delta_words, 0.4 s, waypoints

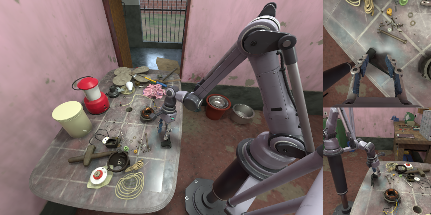R 6 591 393, -17 95 -27, -59 12 80, 48. Camera 1388, 0 71 70, 100 0 0

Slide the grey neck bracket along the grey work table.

R left 4 down 2 near 18 tipaway 11 cw 17 tipright 15
